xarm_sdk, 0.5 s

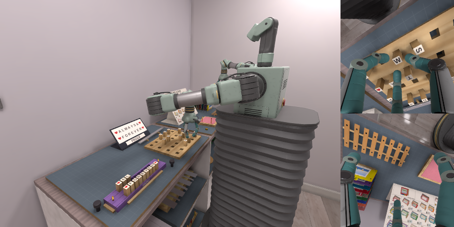R 471 -642 280, 0 0 -100, 0 100 0, 142, tips 0 -82 147, 71 41 147, -71 41 147. L 371 101 84, 0 0 -100, -14 99 0, 36, tips 0 26 147, 22 -13 147, -22 -13 147. Base. Camera -131 872 492, 62 -73 -28, -77 -64 -2
right.set_servo_cartesian([471.1, -642.2, 279.6, -180.0, 0.0, 179.9])
right.set_gripper_position(850)
right.move_thumb(0.0, -81.9, 146.7)
right.move_index(70.8, 40.8, 146.7)
right.move_middle(-70.7, 40.8, 146.7)
left.set_servo_cartesian([370.8, 100.5, 84.0, 179.9, 0.0, -172.0])
left.set_gripper_position(214)
left.move_thumb(0.0, 25.8, 146.8)
left.move_index(22.4, -13.1, 146.5)
left.move_middle(-22.4, -12.9, 146.6)
base.move(0.0, 0.0, 0.0)

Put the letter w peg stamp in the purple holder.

right.set_servo_cartesian([471.1, -642.8, 278.9, -180.0, 0.0, 179.9])
right.move_thumb(0.0, -81.8, 146.7)
right.move_index(70.7, 40.8, 146.8)
right.move_middle(-70.7, 40.8, 146.8)
left.set_servo_cartesian([372.0, 99.7, 68.5, 179.9, 0.5, -172.0])
left.set_gripper_position(156)
left.move_thumb(0.0, 20.8, 146.8)
left.move_index(18.9, -10.6, 146.5)
left.move_middle(-18.4, -10.9, 146.6)
base.move(-0.1, 0.1, 0.0)
